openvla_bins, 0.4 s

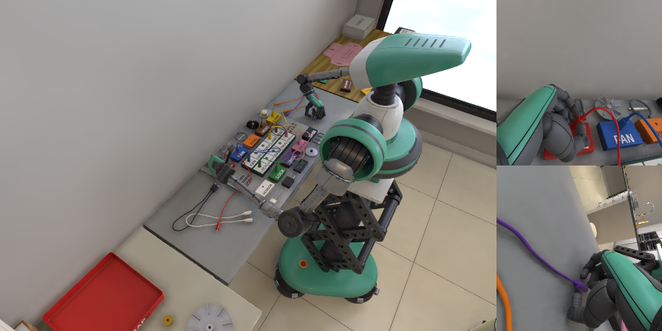R 350 -250 1730, -19 90 40, 91 31 -26, 15, tips 17 26 106, 17 68 107, 7 44 74, -10 40 66, -22 39 59. L -106 -24 1457, 35 -5 93, 89 32 -32, 2, tips 19 -34 107, 18 -58 107, 6 -45 63, -11 -43 56, -22 -42 51. Base. Camera 1942, 0 -67 -75

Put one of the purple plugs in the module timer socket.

128 128 128 128 128 128 40 128 128 128 128 128 128 128 128 128 128 128 128 128 128 128 125 134 122 127 128 128 0 129 125 126 129 131 126 128 128 128 128 128 128 128 128 128 128 128 128
